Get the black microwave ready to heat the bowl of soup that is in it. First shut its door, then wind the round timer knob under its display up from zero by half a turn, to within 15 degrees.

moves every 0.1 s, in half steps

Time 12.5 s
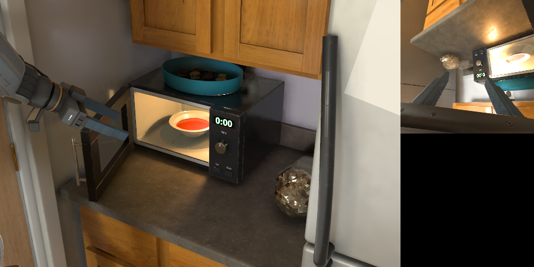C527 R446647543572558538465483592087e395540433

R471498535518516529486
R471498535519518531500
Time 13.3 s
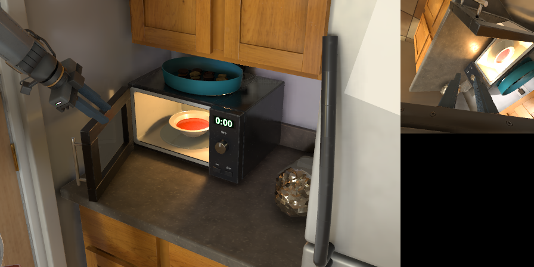C527 R434647558553575540504451587032e396541438

R472500537517516532488
R470500538517516532500
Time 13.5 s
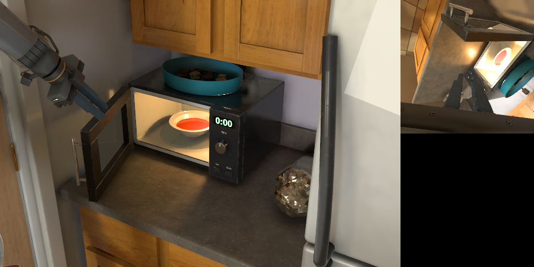C527 R431647562547578541515447583020e396542439

R469502536516518530489
R469502536516518530500
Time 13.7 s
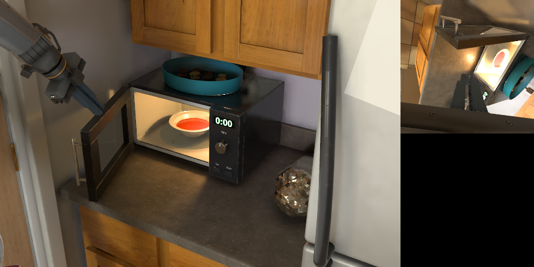C527 R428647566541580543526444579007e396542441

R471504535515518533492
R471504535515518533500
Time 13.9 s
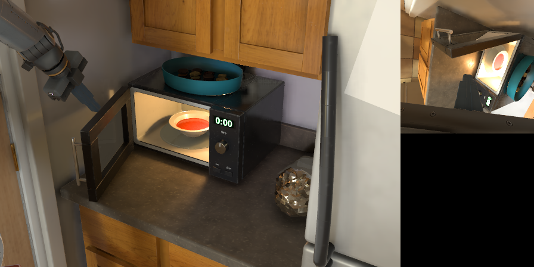C527 R426647569536582545535444575000e396542443

R471504540515518531500
R470504538515520531500
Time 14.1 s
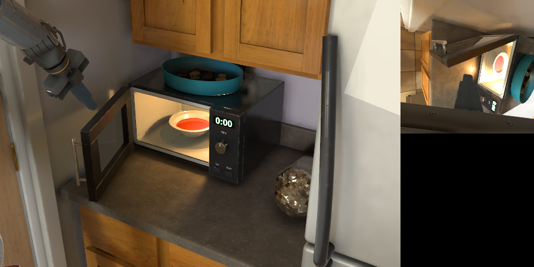C527 R423648573530583547546445569000e397543445

R470508538513520532500
R470512538513520532500
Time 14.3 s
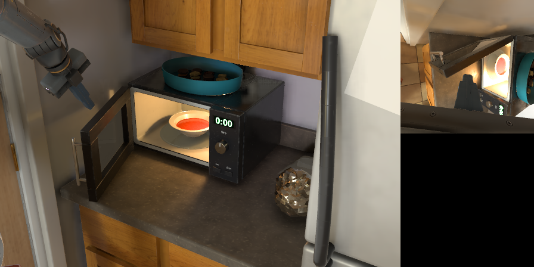C527 R419649578523584549560448561000e397544447

R468512539513520532500
R468514539511520532500
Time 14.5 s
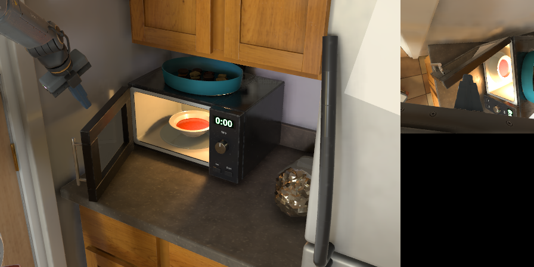C527 R415650582517584551570453554000e398545450

R468516539511520532500
R470518538510520530500
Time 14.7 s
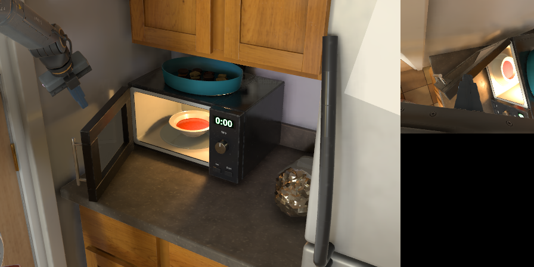C527 R412652586511584553579460546000e398546453

R471520535509520529500
R475518529508516525500
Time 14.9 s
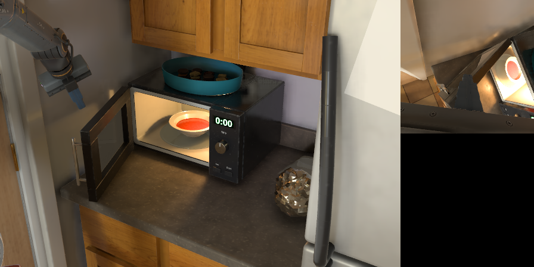C527 R409654590507583555586467539000e398547456

R483512522505512517500
R492506512502506510500
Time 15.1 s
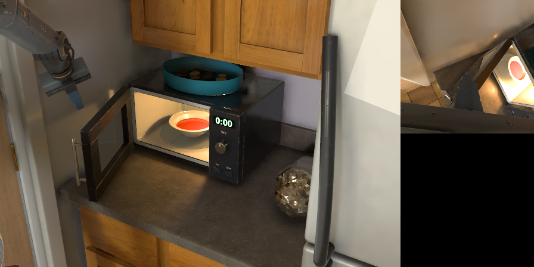C527 R408655591505583556588470536000e398548458

hold
R500500500
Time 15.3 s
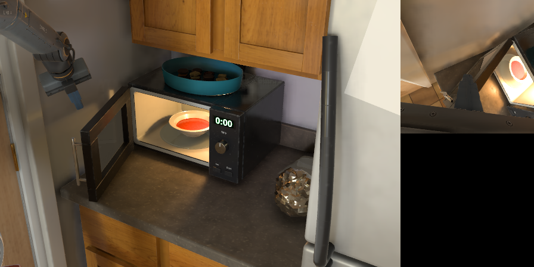C527 R407656592504583556589472536000e399549459

hold
hold
R499510498498502501500
